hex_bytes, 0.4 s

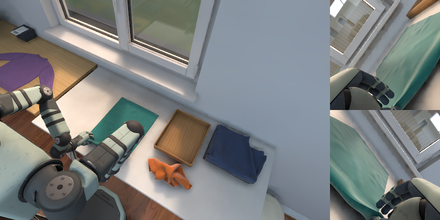R -159 997 420, 19 93 32, 41 -38 83, 14, tips 12 26 104, 18 53 105, 4 53 105, -11 53 102. L -358 998 507, 18 93 33, -51 37 -77, 14, tips 13 -26 105, 18 -53 106, 3 -52 106, -10 -53 103. Base. Camera 1028, 5 80 60, 100 -7 0

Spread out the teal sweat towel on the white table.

7F78206FC96281D800B788007D47FD80081E8007FF8248008008298007D57BC70A69D7FF7EFC068048108018007F27FC8007DE8008007EC800800800800
